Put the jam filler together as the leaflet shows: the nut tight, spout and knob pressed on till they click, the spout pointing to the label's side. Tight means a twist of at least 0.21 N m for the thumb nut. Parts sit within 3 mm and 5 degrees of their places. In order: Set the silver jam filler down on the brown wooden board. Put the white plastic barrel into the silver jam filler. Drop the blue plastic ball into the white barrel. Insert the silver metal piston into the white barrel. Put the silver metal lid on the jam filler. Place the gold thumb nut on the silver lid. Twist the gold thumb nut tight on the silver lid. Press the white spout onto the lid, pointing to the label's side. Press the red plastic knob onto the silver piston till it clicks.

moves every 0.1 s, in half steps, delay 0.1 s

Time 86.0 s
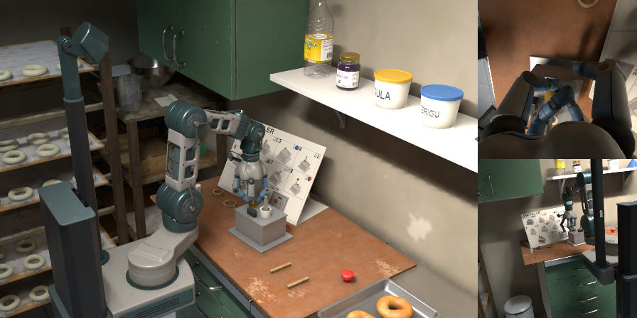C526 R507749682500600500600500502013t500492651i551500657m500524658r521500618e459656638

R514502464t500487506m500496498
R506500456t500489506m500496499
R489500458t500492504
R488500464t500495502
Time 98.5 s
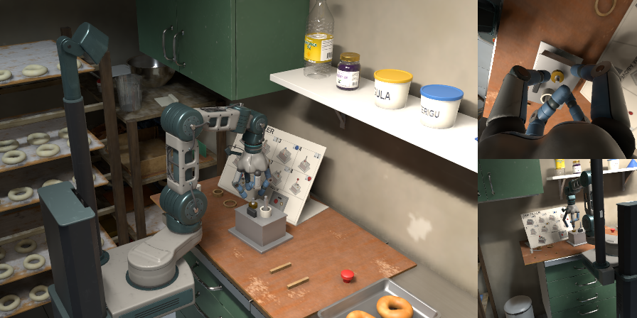C526 R511739677500600500596500529039t500470658i545500658m500527658r515500628e457656632

Ri492500500r493500508
Ri492500500r492500508
Ri492500499r492500508
Ri494500499r491500507
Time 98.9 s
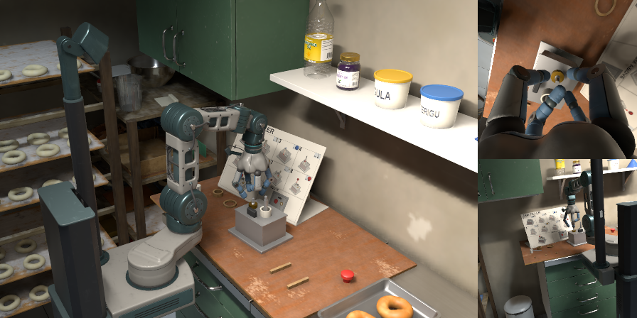C526 R511739677500600500596500529042t500469658i536500658m500530657r506500637e457656632

Ri496500499r491500507
Rr491500507
Rr491500506
Rr490500506
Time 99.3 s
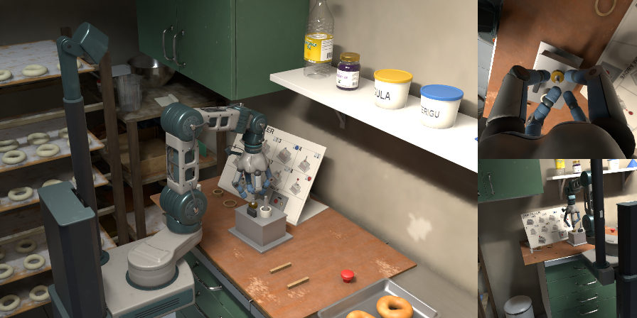C526 R511739677500600500596500529042t500469658i531500657m500530657r496500646e457656632

Rr488500507
R500502500500496500500r487500506
R500504500500492500500r487500506
R502510500r487500505
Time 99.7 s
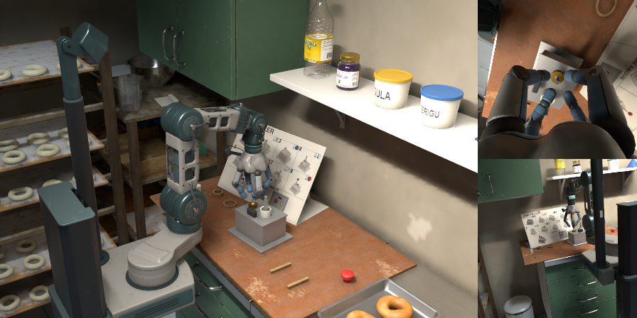C526 R511740677500600500595500531042t500469658i531500657m500530657r482500653e457656632

R502516500r489500504
R500524500r493500502
R498528500
R500530500
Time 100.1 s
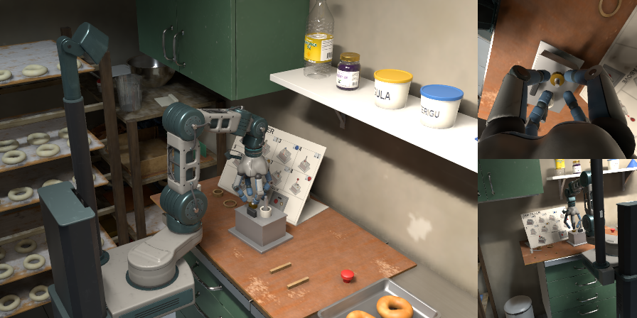C526 R511744677500600500595500532042t500469658i531500657m500530657r470500657e458656633

R500528500
R500524498
R500518500
R500510500
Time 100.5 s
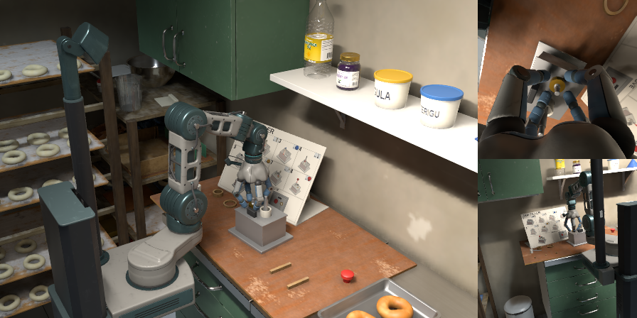C526 R511749677500600500595500532042t500469658i531500657m500530657r470500658e460656634

hold
hold
Rt500512500i488500500m500488500r512500500
hold
Rt500503499i497500499m500497499r502500499
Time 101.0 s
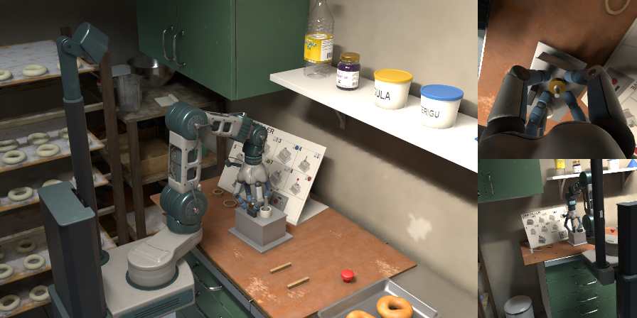C526 R511750677500600500595500532038t500472658i529500658m500528658r472500658e460656634

Rt500506496i490500495m500489494r512500494
Rt500514492i479500488m500477487r523500487
Rt500515493i478500489m500477488r524500488
Rt500515493i478500489m500477488r524500488
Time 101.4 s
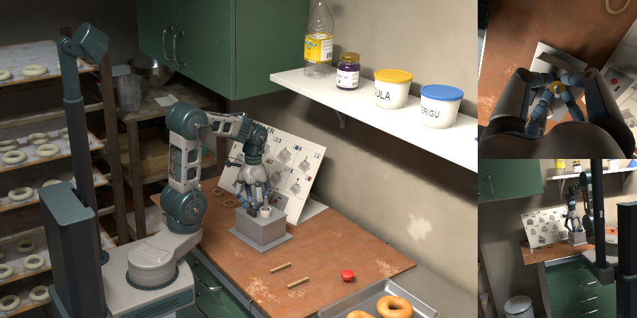C526 R511750677500600500595500532025t500478656i522500656m500522656r478500657e460656634

Rr524500487
Rt500517491i475500486m500474485r527500484
Rt500519490i472500483m500471482r530500482
Rt500517492i475500486m500474485r527500485
Rt500519490i472500483m500471483r530500482
Rt500521489i469500481m500468480r533500479
hold
R500496500
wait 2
R500496500500506500500
R500496500500514500500
R500496500500516500500
R500496500500516500500
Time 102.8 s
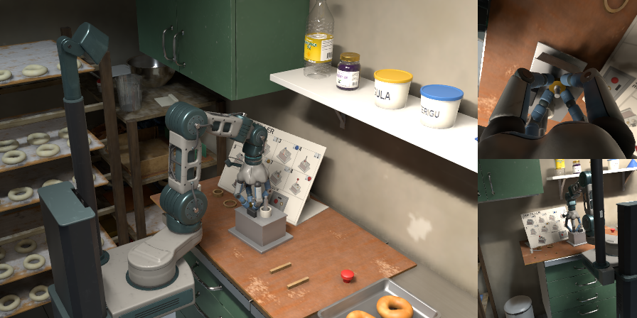C526 R511750677500600500596500528025t500478656i521500656m500522656r478500657e460656634

R500496500500518500500
R500496500500518500500
R500496500500518500500
R500496500500518500500
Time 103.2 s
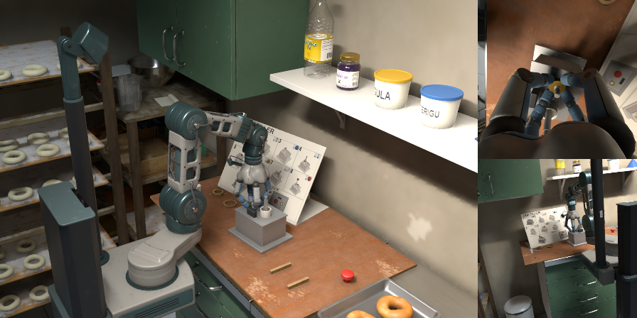C526 R511750677500600500598500517025t500478656i521500656m500522656r478500657e460656635

R500496500500518500500
R500496500500518500500
R500496500500514500500
hold
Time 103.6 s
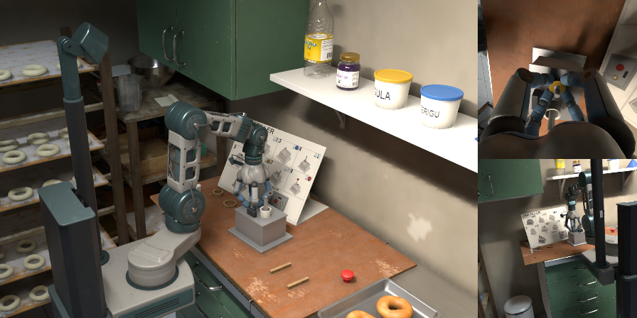C526 R511750677500600499600500506025t500478656i521500656m500522656r478500657e460656635

R500496500500506500500
hold
hold
Rt500516492i476500486m499475486r526500485
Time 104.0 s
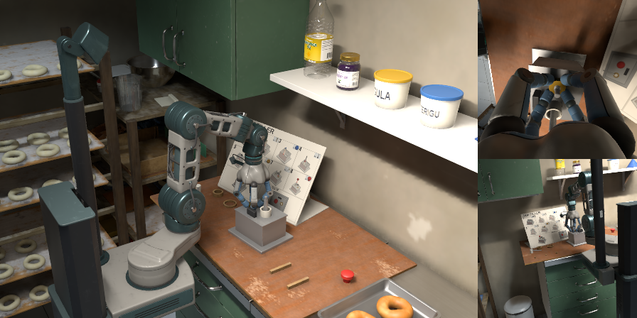C526 R511750677500600499600500503025t500478656i522500656m500522656r478500657e460656636

Rt500505498i492500496m500491496r509500496
Rt500499500i501500500m500501500r499500500
Rt500497500i503500500m500503500r497500500
Rt500496500i504500500m500504500r496500500
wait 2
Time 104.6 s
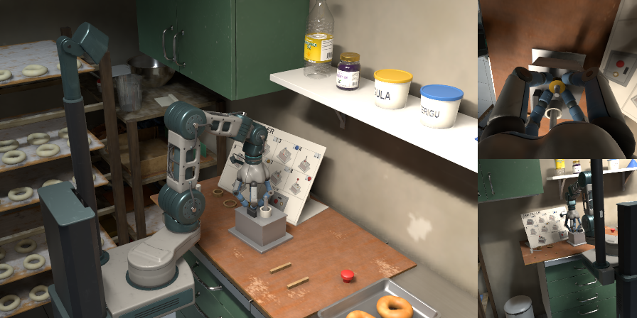C526 R511749677500600499600500502033t500474657i525500657m500526657r474500657e459656636

Rt500498500i502500500m500502500r498500500
R500500500500496500500t500499500
R500500498500482500500
R500500498500470500500
R500500500500476500500t500499500i501500500m500501500r499500500
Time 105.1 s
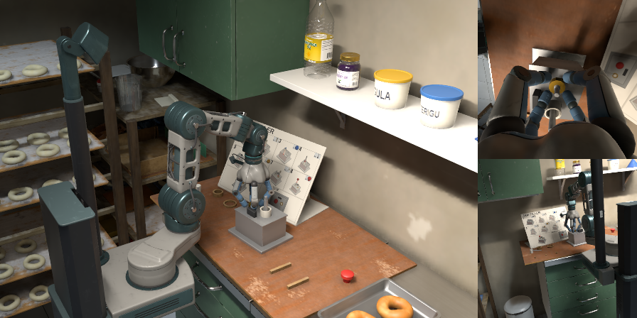C526 R511750677500600499600500507037t500472657i528500657m500528657r472500657e460656635

Rt500499501i501500501
Ri501500501m500501501
Ri501500501
hold
Rt500499500
hold
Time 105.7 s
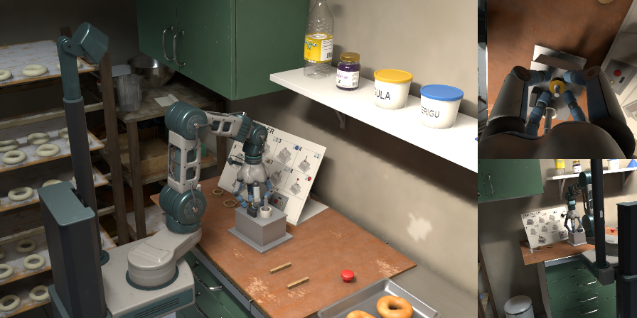C526 R511750677500600499599500517040t500471658i529500658m500529658r471500657e460656635

R500502500
hold
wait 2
R499482498t500496500i505500500m500504500r496500501
R498464500i506500500
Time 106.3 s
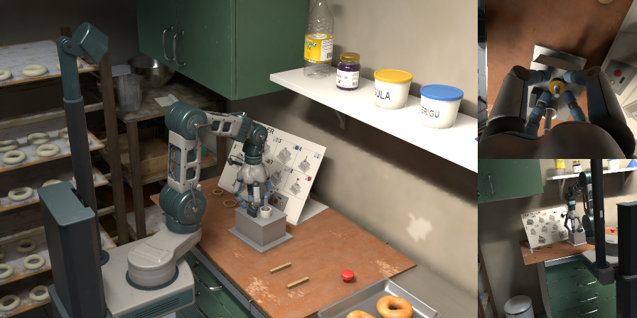C526 R511750677500600500599500517040t500470658i529500658m500529658r471500657e460656635

R492446508500502500500i504500500r496500500
R479438522500506500500
R453452545500510500500
R429476566500514500500
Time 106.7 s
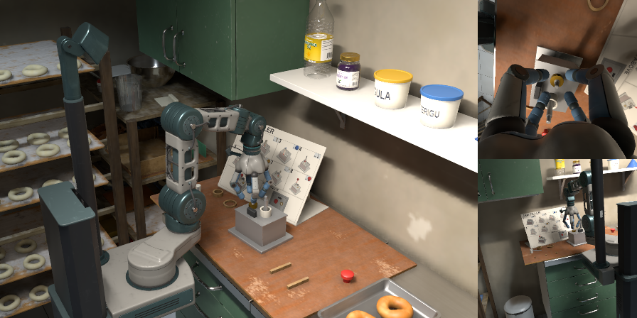C526 R509740679500600500599500515048t500466658i534500658m500533658r467500657e456656633

R416504579500518502500
R411522582500524502500
R414536581500532500500
R418542580500536500500
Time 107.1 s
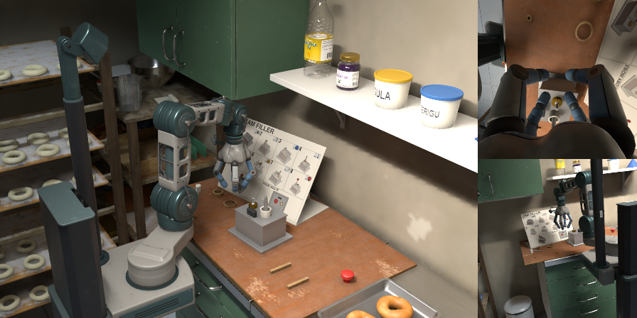C526 R492739694500600499600500502048t500466658i534500658m500533658r466500657e451656639

R421546582500540500500
R425544585502542500500
R430540591502542499500
R437534594502542499500
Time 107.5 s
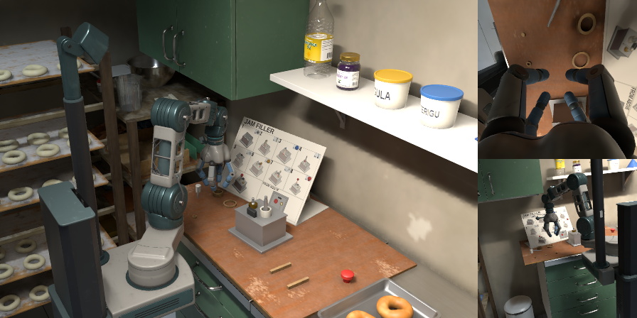C526 R476748712500600498596500473048t500466658i534500658m500533658r466500657e447658652

R447528595502540500500
R456522592502536500500
R468520585502530500500
R474522576502524500500
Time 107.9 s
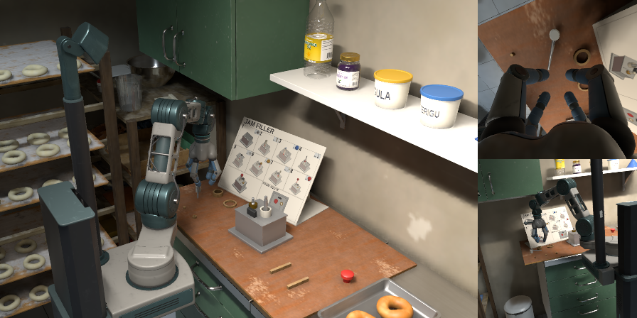C526 R464754732500600498585499447048t500466658i534500658m500533658r466500657e444664668

R481524565502520500500
R485526556502516499500
R490528543502510499500
R495526530502506500500
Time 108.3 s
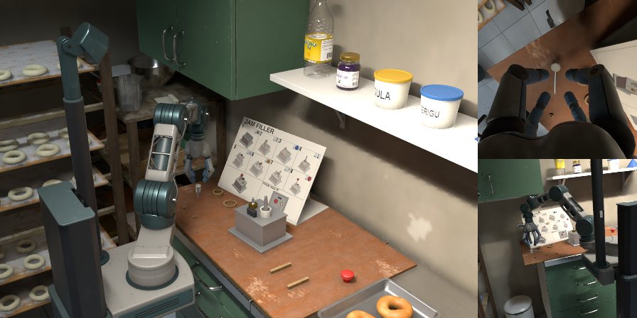C526 R459759746500600498575499434048t500466658i534500658m500533658r466500657e444673680

R498516516502504500500
hold
hold
hold
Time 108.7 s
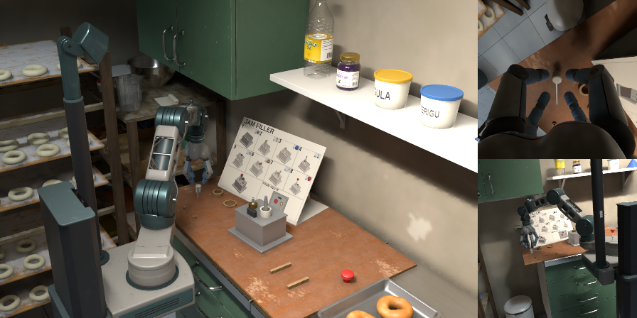C526 R459763750500600499573499432048t500466658i534500658m500533658r466500657e444676684

hold
hold
R500510498506500499500t500504500i496500500m500496500r504500500
R499520498511500498500t500506498i491500497m500491497r508500498
R499530496510500500500t500503500i496500500m500497500r503500500
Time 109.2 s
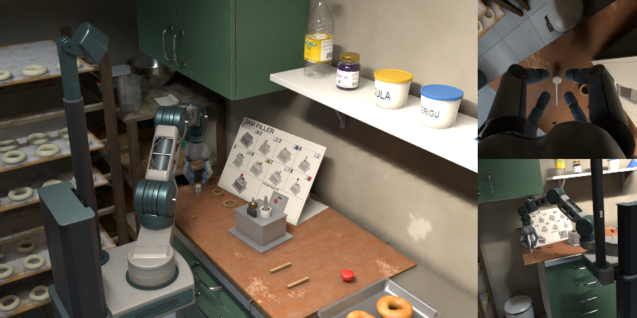C526 R459764750500600500573500432047t500467658i533500658m500533658r467500657e444675683

R500536498t500506498i491500497m500491497r508500497
R500534500502500500500t500499501i502500501m500501501r498500501
R500526500t500499501i502500501m500502501r498500501
R498514500r497500502
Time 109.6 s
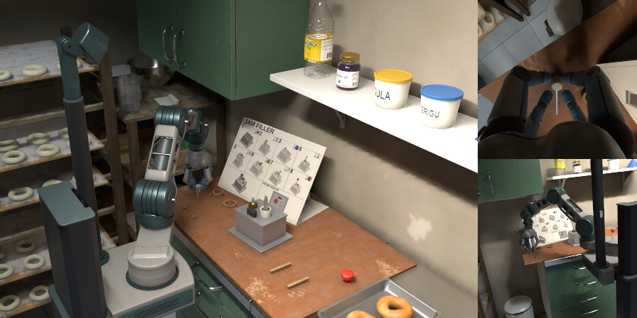C526 R459771750500600505573503432033t500473656i526500656m500525656r474500656e444675683

hold
hold
Rm500501500
hold
Rt500513500i488500500m500488500r512500500
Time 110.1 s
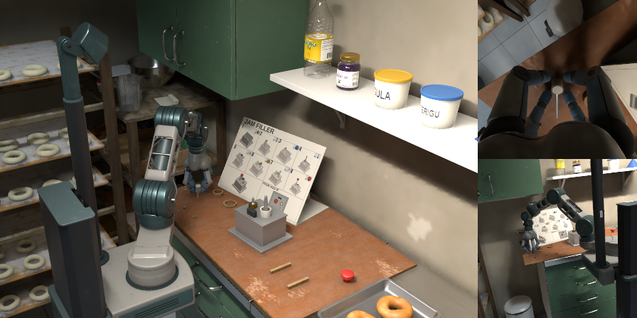C526 R458772750500600505573503432040t500470658i529500657m500529657r471500658e444676683

Rm500488500
Rt500504499i497500499m500496499r504500499
Rt500507496i489500495m500489495r512500495
Rt500512494i482500491m500482491r518500491
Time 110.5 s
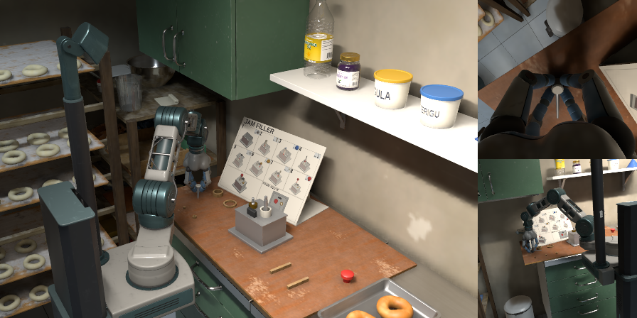C526 R458772750500600505573503432020t500481657i520500656m500520657r480500657e444676683

Rt500517491i475500486m500474486r526500486
Rt500521488i469500481m500469480r531500480
Ri470500481
Rt500519489i471500482m500471481r529500481
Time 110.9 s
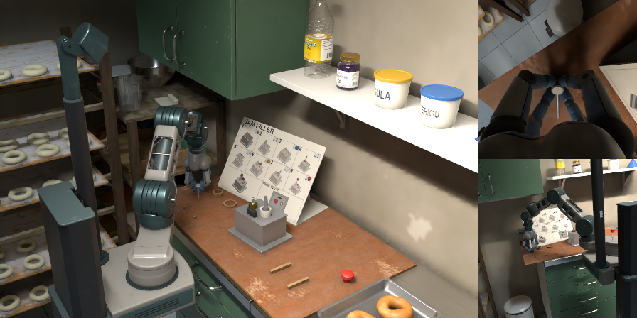C526 R458772750500600505573503432016t500483656i517500656m500518656r483500656e444676683

Ri472500482
Rt500519490m500471482r529500482
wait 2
R500490500
R500478500t500518490i473500483m500472482r528500482
R500466498500498500500
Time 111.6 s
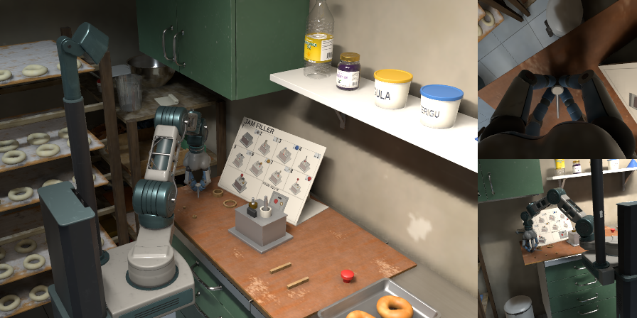C526 R458771750500600505573503432016t500483656i517500656m500518656r483500656e444676683

R503458497500494500500t500517490i474500484m500473483r527500483
R506448481500482498500
R513438462499468498500
R522436433499450498500
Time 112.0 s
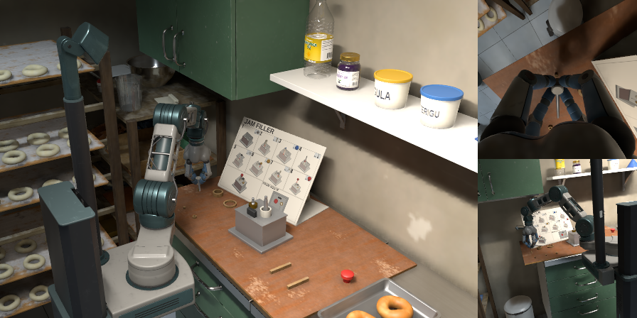C526 R459762747501600505579503439016t500483656i517500656m500518656r483500656e443672679

R530444415497438497500e499452426
R538452408497430495500
R539458411495426495500t500518490i473500483m500472482r528500482
R545464414495424497500
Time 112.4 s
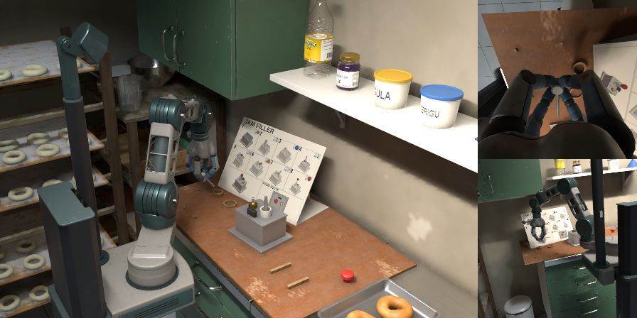C526 R466749728502600505599499487016t500483656i517500656m500518656r483500656e444660660

R548466419494424499500
R551466423494424499500
R555464429497424497500
R559464430496424499500
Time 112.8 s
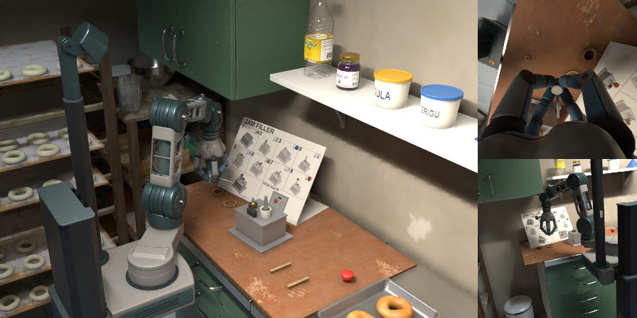C526 R475743713501600503594498535016t500483656i517500656m500518656r483500656e446657650

R563462430494424499500
R567462431494426499500
R572464430496428499500
R574468429496432499500
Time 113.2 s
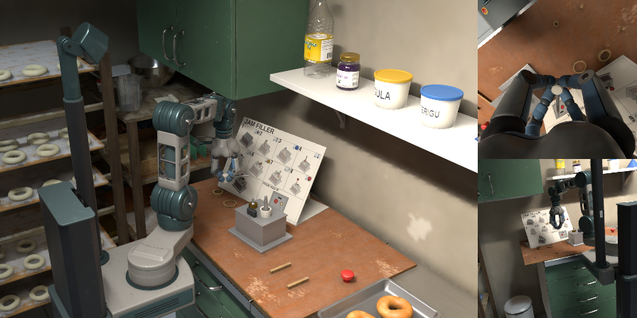C526 R488735699501600502562498578016t500483656i517500656m500518656r483500656e451656638

R573474431496440499500
R566484437498452501500
R561494442498462501500
R551508450498472500500
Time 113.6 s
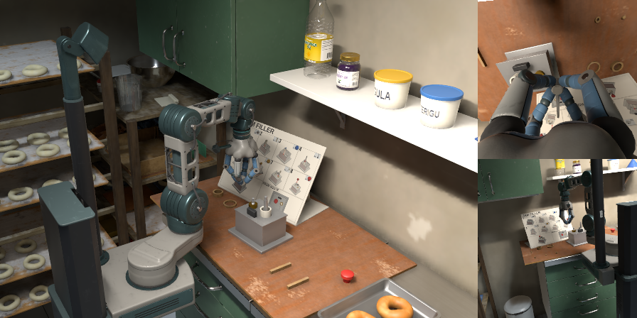C526 R503730685500600501526499596016t500483656i517500656m500518656r483500656e456656630

R540522460498480500500
R526532475498486500500
R516534485500490500500
R505522495500494500500
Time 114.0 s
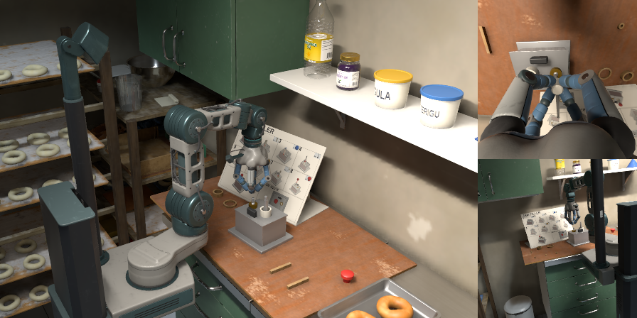C526 R510735677500600500512500599016t500483656i517500656m500518656r483500656e460656627

hold
hold
hold
R500502500500502500500
R500506500500504500500
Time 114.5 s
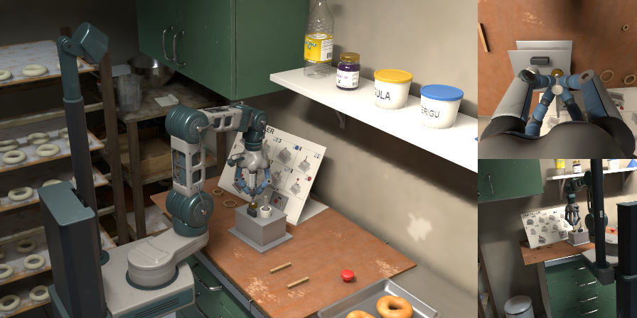C526 R511737677500600500510500599016t500483656i517500656m500518656r483500656e461656627

R500510500500506500500
R500510500
R502510500500502498500
R500510500
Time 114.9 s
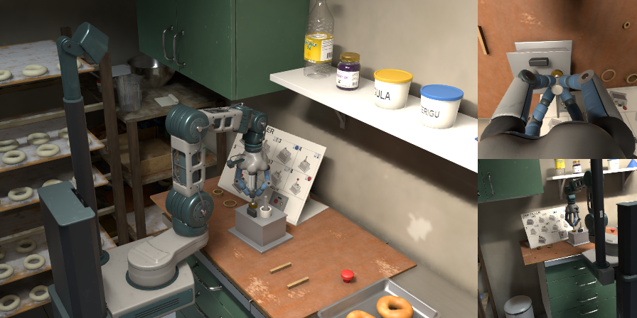C526 R510739677500600500513500599016t500483656i517500656m500518656r483500656e461656627

R500510500
R500510500
R500510500
R500510500
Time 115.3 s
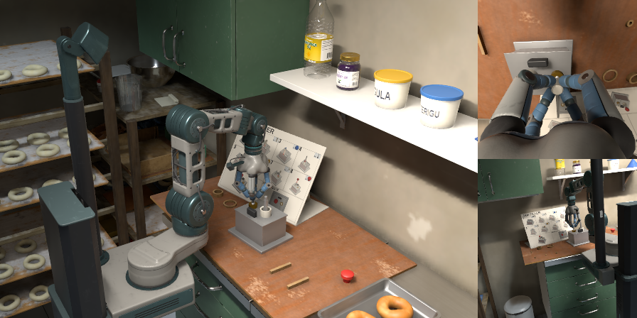C526 R511741677501600500514500599016t500483656i517500656m500518656r483500656e462656628

R500510500
R500510500
R500510500
R500512500
